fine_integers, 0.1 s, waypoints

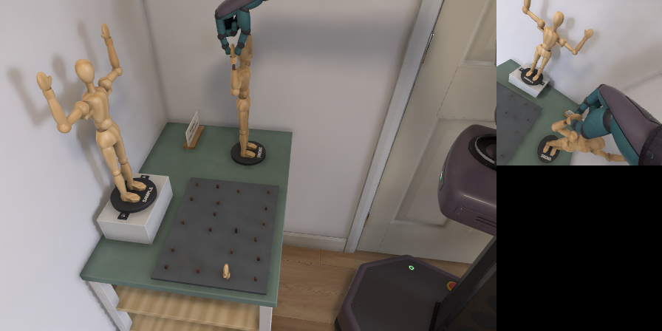R 673 140 419, 4 0 -100, 92 40 4, 0, tips 16 35 125, 16 56 126, 6 44 66, -10 41 59, -21 41 53. Camera 218 763 745, 41 -62 -67, -84 -55 -1
67270,13951,41877,17078,25952,365,0,1569,3544,12452,1648,5646,12607,649,4378,6617,-962,4103,5900,-2135,4059,5346

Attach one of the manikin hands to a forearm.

67222,13954,40851,17073,25950,364,0,1613,4196,12268,1748,4851,12310,642,4369,6683,-973,4123,5886,-2099,4057,5333
